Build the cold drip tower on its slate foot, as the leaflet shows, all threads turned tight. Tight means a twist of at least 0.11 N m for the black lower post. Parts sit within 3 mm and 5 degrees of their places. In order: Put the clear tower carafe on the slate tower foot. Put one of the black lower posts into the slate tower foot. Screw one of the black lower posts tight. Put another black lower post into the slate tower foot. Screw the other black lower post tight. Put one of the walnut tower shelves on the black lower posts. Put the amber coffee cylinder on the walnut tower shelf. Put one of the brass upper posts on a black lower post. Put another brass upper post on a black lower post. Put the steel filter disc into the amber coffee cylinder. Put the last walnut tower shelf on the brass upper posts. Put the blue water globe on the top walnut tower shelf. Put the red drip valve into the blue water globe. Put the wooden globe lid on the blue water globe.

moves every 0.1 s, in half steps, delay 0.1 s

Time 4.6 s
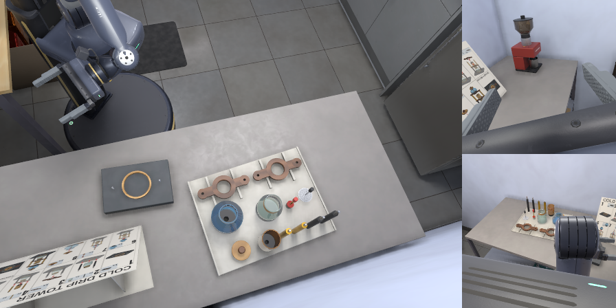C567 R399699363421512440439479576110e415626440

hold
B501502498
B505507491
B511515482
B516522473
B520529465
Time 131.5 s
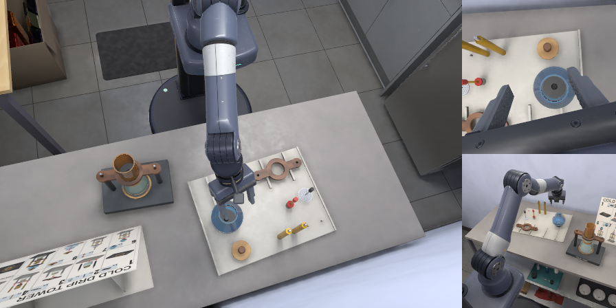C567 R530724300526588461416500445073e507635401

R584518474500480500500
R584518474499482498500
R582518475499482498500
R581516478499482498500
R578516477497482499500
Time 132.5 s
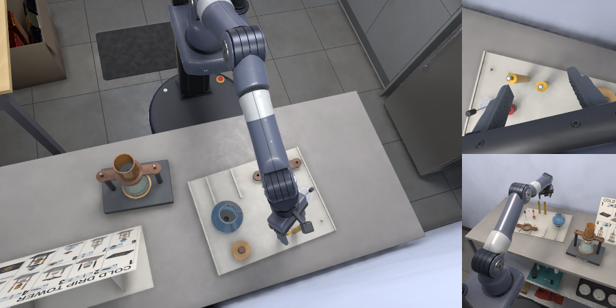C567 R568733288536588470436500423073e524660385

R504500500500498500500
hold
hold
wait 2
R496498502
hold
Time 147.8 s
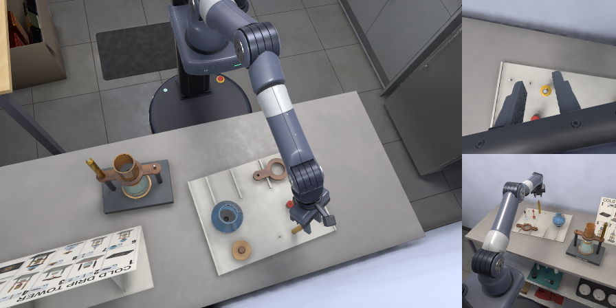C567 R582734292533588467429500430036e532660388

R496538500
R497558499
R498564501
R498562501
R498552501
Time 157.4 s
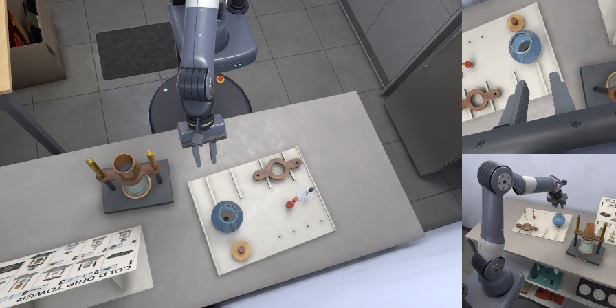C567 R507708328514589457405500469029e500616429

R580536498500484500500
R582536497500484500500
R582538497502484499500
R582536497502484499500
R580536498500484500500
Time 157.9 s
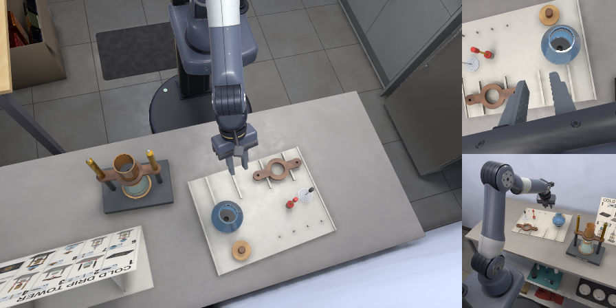C567 R529719327520590460410500456029e507619422

R580536498500484500500
R581536500500482500500
R581536500500484500500
R580536498500484500500
R580536498502484499500
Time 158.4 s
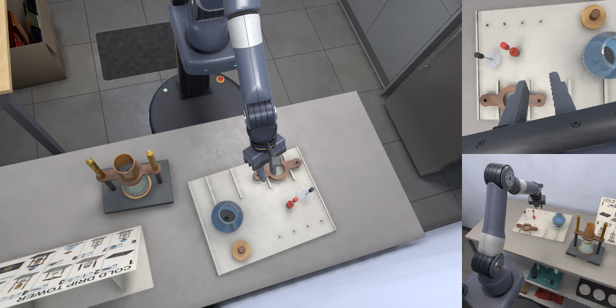C567 R552729327525590464418499442029e516625414

R580536498502484499500
R580536498500484500500
R581536500500484500500
R579534499500484500500
R577534500500484500500
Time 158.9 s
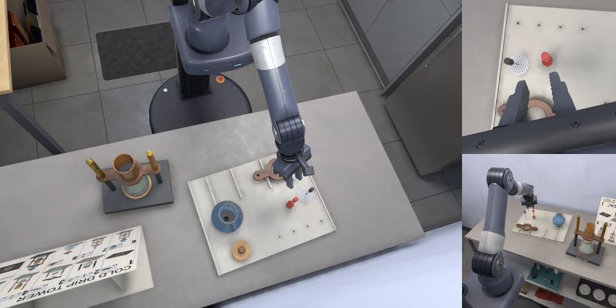C567 R574740326529591469428500431029e528634407

R568530500500486500500
R555524501501490497500
R541518501501492497500
R532514501500494500500
R521506500500496500500
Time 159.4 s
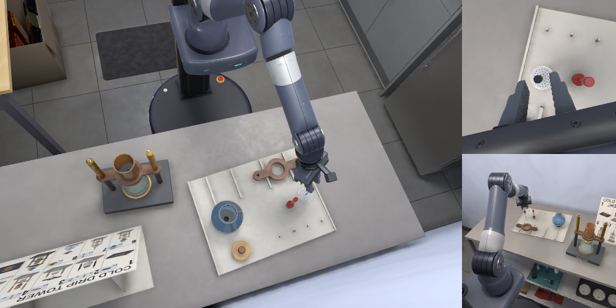C567 R590747326532591473436500423029e537644402

R507502501
R500498500
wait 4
R495498503
hold
R496496500
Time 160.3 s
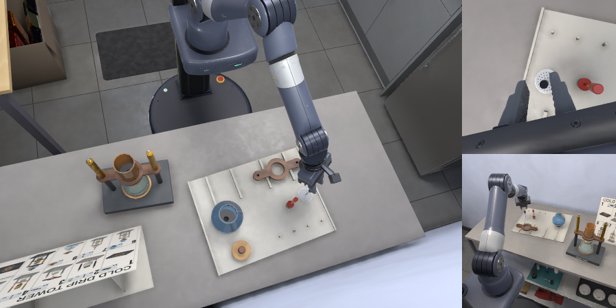C567 R592748326533591474437500423029e538645401

hold
hold
R498512501
R497528499
R497536499
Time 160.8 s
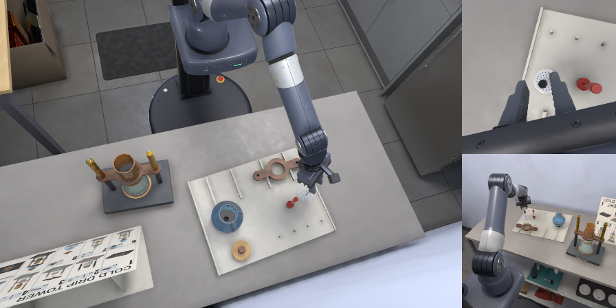C567 R592749326533591474437500423029e538646401

R496534502
R497528504
R498522501
R498510501
R498502501
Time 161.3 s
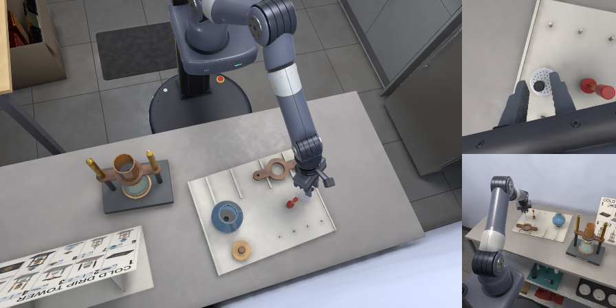C567 R592758325533591474437500423029e540651398

hold
hold
R498498501500500500470
hold
hold
hold
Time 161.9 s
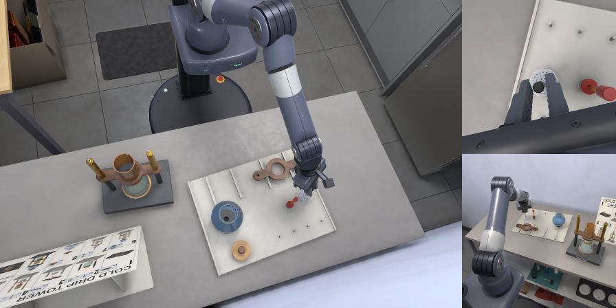C567 R592758325533591474437500423015e540651398

hold
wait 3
R499478503
R499456503
R496430502
R496412502
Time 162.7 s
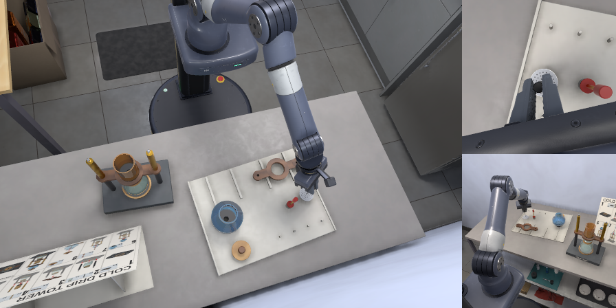C567 R592754325533591474437500423011e539648399

R494398501
R488396502500502500500
R467398502500506500500
R446408501500510500500
R425426503500514500500
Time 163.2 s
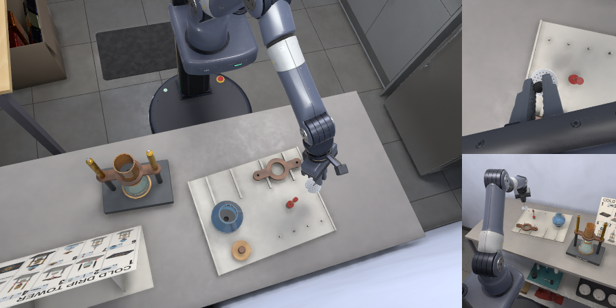C567 R589728325532591473435500424011e533636408

R409442503500516500500
R400452503500518500500
R396460505500518500500
R396462505500520500500
R398462504500520500500
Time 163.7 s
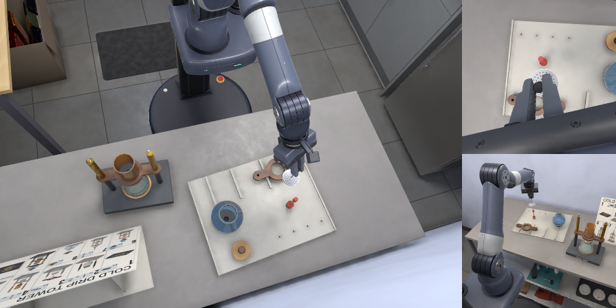C567 R564712326528591468424500435011e520624417

R395462503501520502500
R396464505501518502500
R395462503500520500500
R398462504500520500500
R396462505501520502500
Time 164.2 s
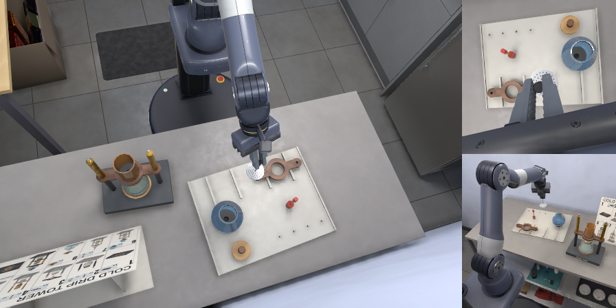C567 R536702326522591464413501450011e509618425

R396462505501520502500
R395462503500520500500
R395462503500518500500
R396462505498518501500
R399462506500520500500
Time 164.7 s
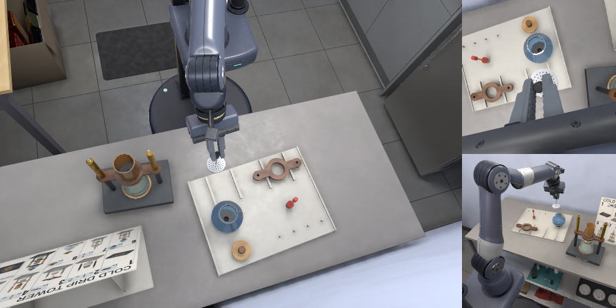C567 R508692327515591461406501466011e501615431

R398462504501520502500
R395462503501520502500
R398464504500520500500
R396462505500520500500
R396462505501520502500
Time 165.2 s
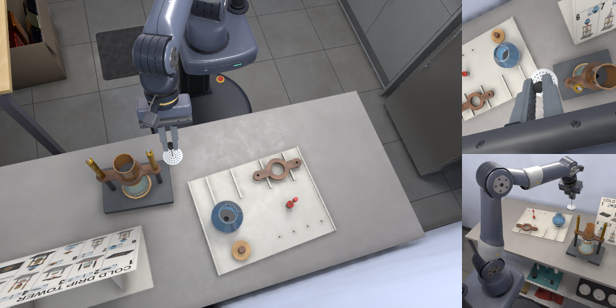C567 R480682328507591459401501484011e495615433

R399470506501520502500
R403492504498518501500
R410516504498518501500
R437546504500512500500
R465566502500506500500
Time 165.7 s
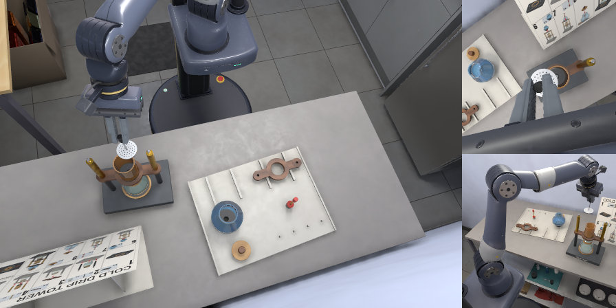C567 R453678329500591458400501502011e487617431

R485566501
R496552502
R501540502
R503530501
R501516502
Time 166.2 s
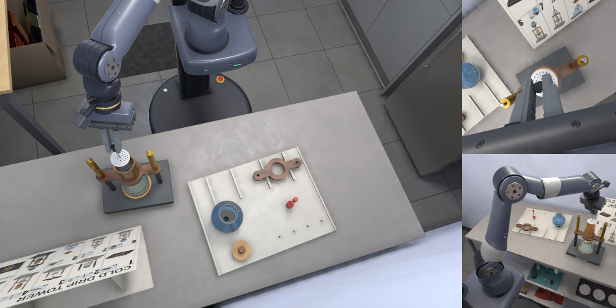C567 R448694329499591458400501505011e484619428

R501504502
hold
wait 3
R503498501
hold
hold
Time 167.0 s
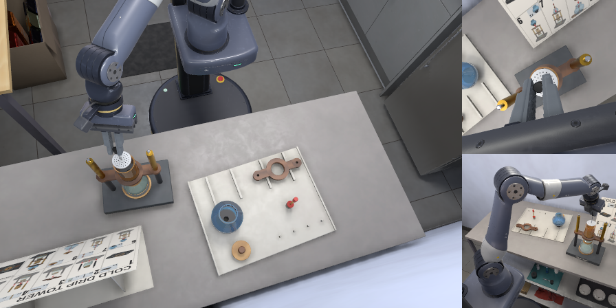C567 R449696329499591458400501505011e484619427

R501500502
hold
R501500502
R501510502
R500522500
R500524500
R500518500
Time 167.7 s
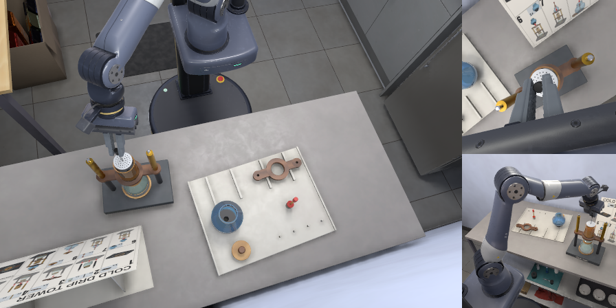C567 R449699329499591458400501505011e484619426

R501516502
R501514502
hold
hold
hold
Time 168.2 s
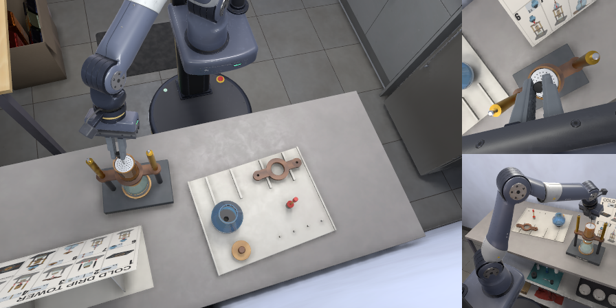C567 R449703328499591458400501505011e483620425

R501516502
R501532502
R500542500
R498544501
R498544501
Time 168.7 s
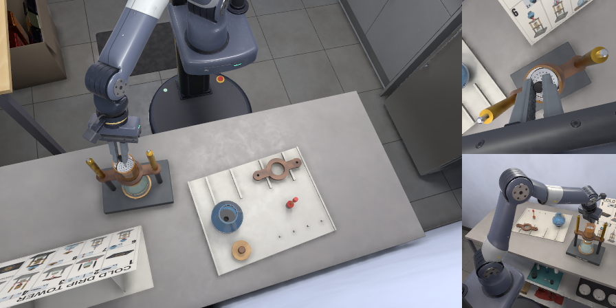C567 R449710328499591458400501505011e483621423

R501540502
R501530502
R501520502
R499510503
hold
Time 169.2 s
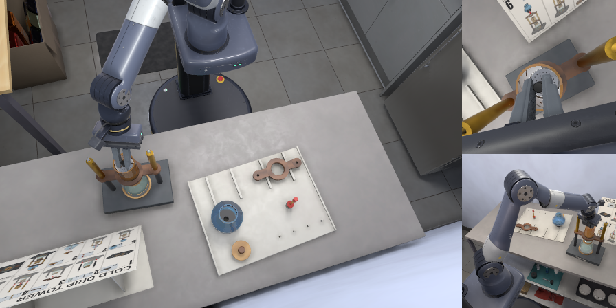C567 R449718328499591458400501505011e481623420

hold
hold
R501502502500502500510
R501502502500502500508
hold
hold
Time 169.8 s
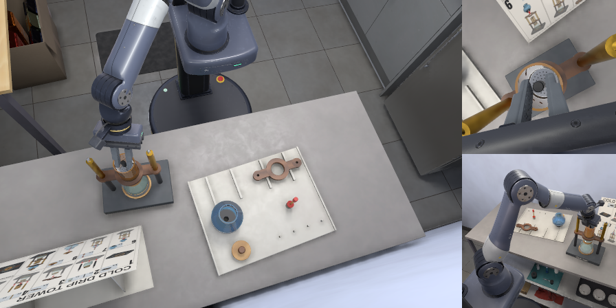C567 R449719328498591458400501506019e481623420

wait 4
R501494502
R501482502
R501470502
R500464500
R500466500
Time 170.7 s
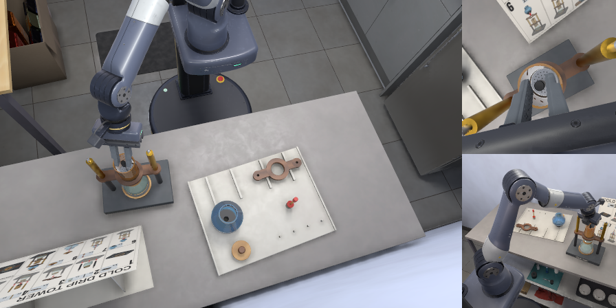C567 R449715329498591458400501506019e482622421

R501474502
R499482503
hold
hold
hold
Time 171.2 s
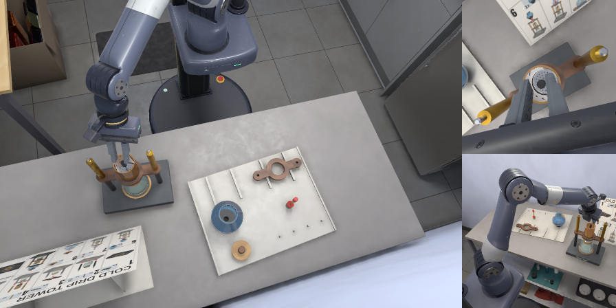C567 R449709328498591458400500506019e483621423

R501480502500500500540
R501458502500500500540
R501434502500500500540
R503416501500498500540
R510406506501496502540
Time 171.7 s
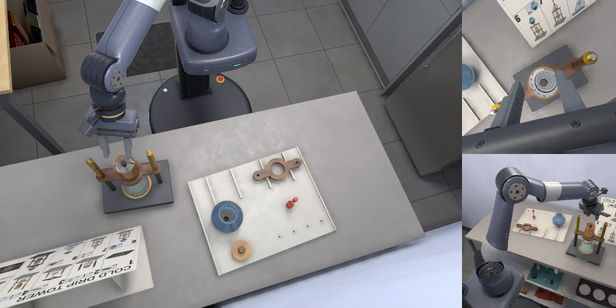C567 R449699328498591458400501506047e484620426

R522408511501494502540
R551440523500484500533
R577484534502472499500
R588522539502468499500
R586546539500470500500
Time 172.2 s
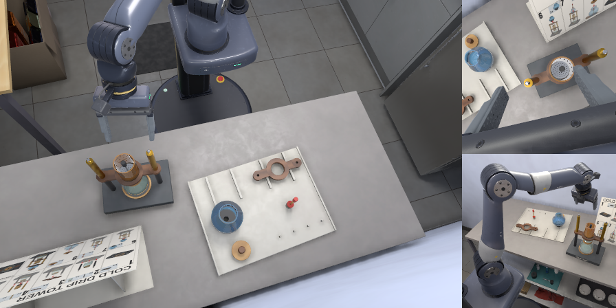C567 R462685334504591458401500490092e489615434

R583554538500470500500
R583554538500470500500
R585556537500470500500
R584556535502470499500
R585558532502470499500
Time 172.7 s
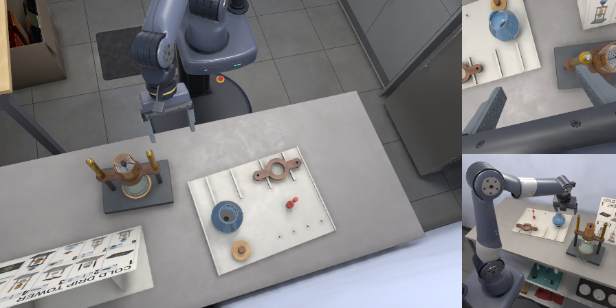C567 R485700344515591461407499462094e495612442

R586558530500470500500
R585558525500470500500
R583556520502470499500
R580554515501472497500
R576554512499474498500
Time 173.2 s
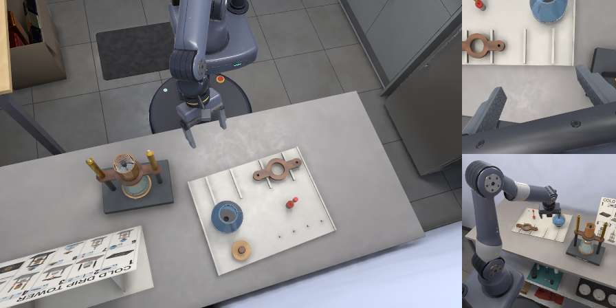C567 R508715351525591468422500438094e499612439

R572550508500474500500
R571550506502474499500
R571550501500476500500
R570550500500476500500
R571550497499474498500
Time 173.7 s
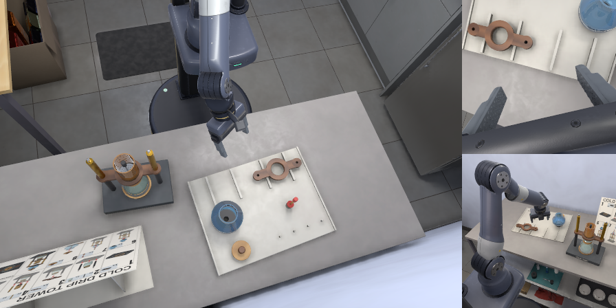C567 R528730352532591475439499421094e504616429

R570552495499474498500
R569550493500476500500
R571550492500476500500
R569550493500476500500
R569550493500476500500
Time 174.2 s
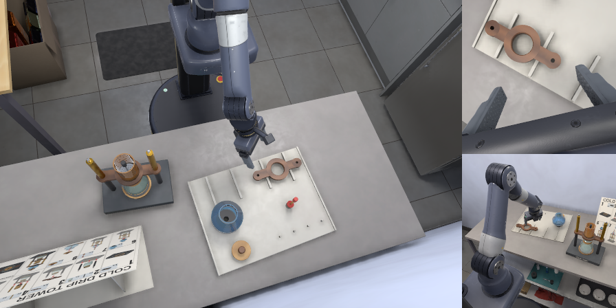C567 R547744351537591483459500409094e512624415

R566550492499476498500
R563546494499478498500
R554538494500482500500
R541528497500484500500
R530522498499488498500
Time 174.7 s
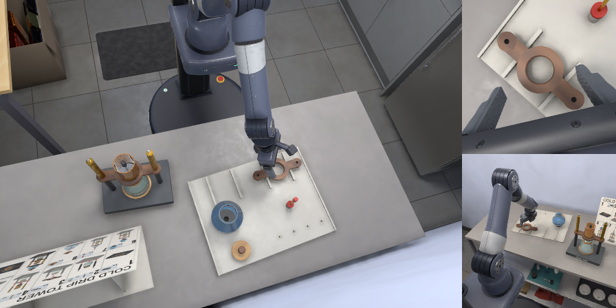C567 R564757349539592491478500402094e523635404

R524516499499492498500
R513508500
R503502501500498500500
hold
hold
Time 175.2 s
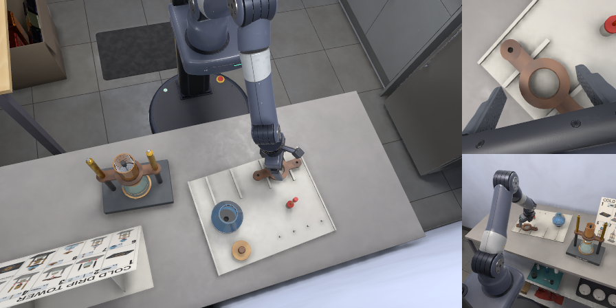C567 R568760348540591493484500401094e526639401

hold
hold
R496498502
R496498500
hold
R498498501
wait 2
R498514501
R499532498
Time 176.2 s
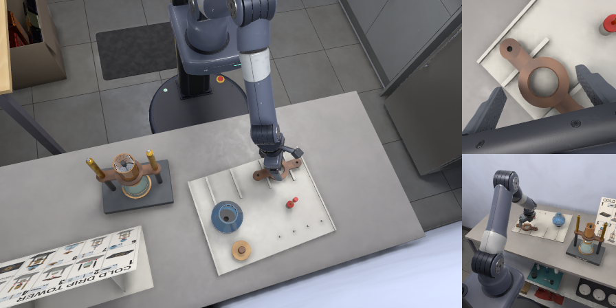C567 R568760348540591493484500401094e526639401

R499540498
R500538500
R499532503
R499524503
R498512501
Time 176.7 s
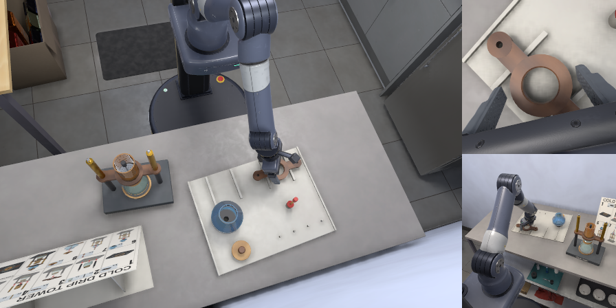C567 R568770348540591494484500401094e528646396

hold
hold
hold
R498498501500500500460
R498498501500500500460
R498498501500500500460
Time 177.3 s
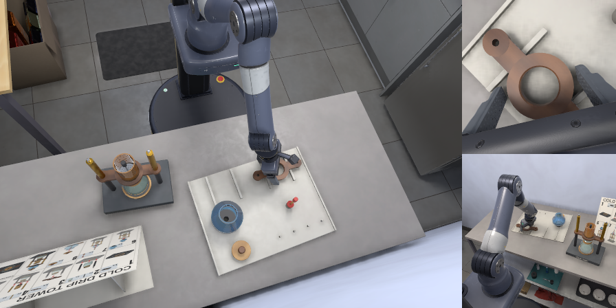C567 R568771348540591493484500401088e528647395

R499498503500500500460
R499498503500500500490
R498498501500500500490
R498498501499500498490
hold
R498498501500500500500
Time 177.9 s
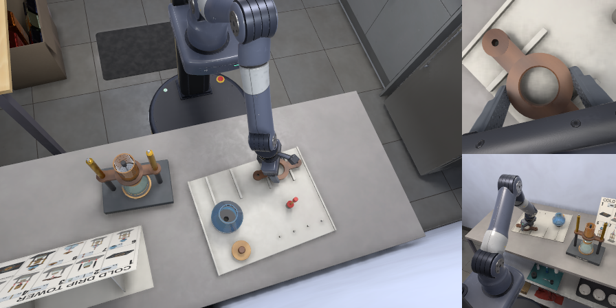C567 R568771348540591493484500401079e528647395

hold
hold
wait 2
R499478503
R499454503
R498430501
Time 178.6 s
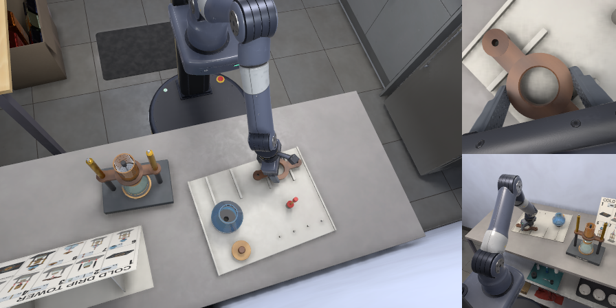C567 R568770348540591493483500401079e528646396

R498412501
R498400501
R496394502
R487392500
R474394498500502500500
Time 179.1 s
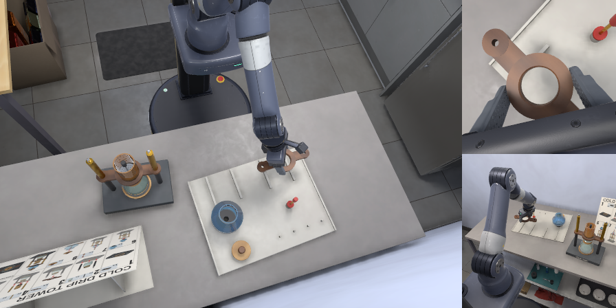C567 R568746348540591493484500401079e523632408

R454406495
R433418492500502500500
R415434488500504500500
R405446487
R403456488502504499500
